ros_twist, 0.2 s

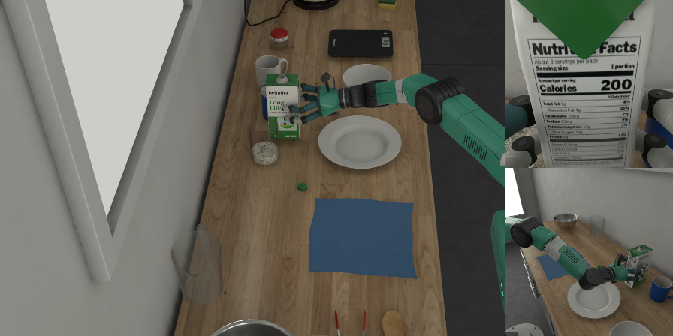R 672 -544 125, 98 1 -17, 1 -100 0, 52, tips 18 -35 146, 18 34 146, -18 34 146, -18 -35 146. Camera 500 1141 1404, 13 -74 -67, -99 -11 -6

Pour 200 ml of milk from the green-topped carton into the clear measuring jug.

twist: {linear: {x: 0.002, y: -0.003, z: 0.008}, angular: {x: 0.00, y: 0.00, z: 0.00}}
gripper: {position: 0.038}
thumb: {thumb_x: 0.000, thumb_y: 0.000, thumb_z: 0.000}
index: {index_x: 0.000, index_y: 0.000, index_z: 0.000}
middle: {middle_x: 0.000, middle_y: 0.000, middle_z: 0.000}
ring: {ring_x: 0.000, ring_y: 0.000, ring_z: 0.000}
